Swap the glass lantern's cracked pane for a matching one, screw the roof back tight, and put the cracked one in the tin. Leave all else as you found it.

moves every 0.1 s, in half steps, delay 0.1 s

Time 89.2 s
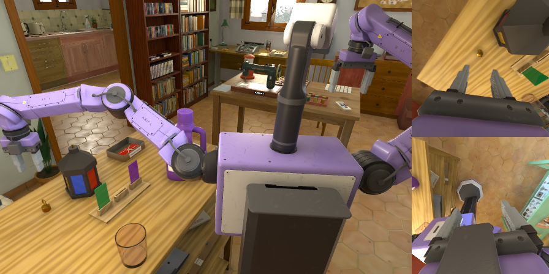C528 R622566460499600500600501494094e668552403 L353631429500600500599500511049e437568436

L502624501500484500500
L501614498499486502500
L500592500499488502500
L501566498
L502540501500494500500
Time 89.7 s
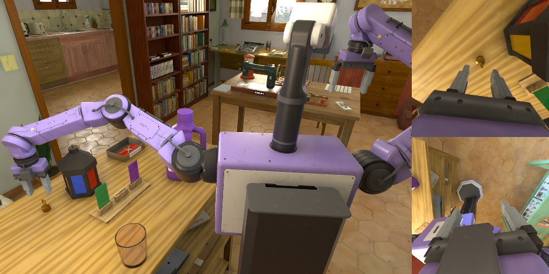C528 R622566460499600500600501494094e668552403 L353656429500600500598500522049e434578439

L502522501
hold
L500504500
hold
hold
L499516502
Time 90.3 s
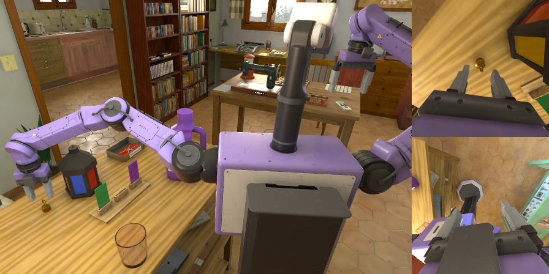C528 R622566460499600500600501494094e668552403 L353660429500600500597500524049e433580439

L499536502
L499562502
L498574499
L498568499e488538497
L498548499
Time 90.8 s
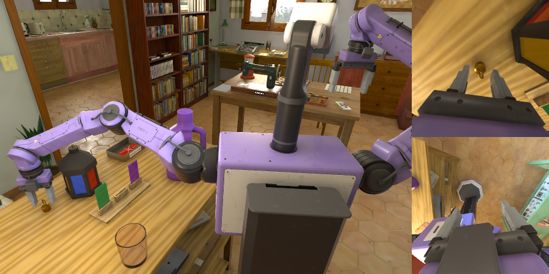C528 R622566460499600500600501494094e668552403 L353668429500600500597500524049e431584439

L500526500
hold
L502502501
hold
L500500500500500500460
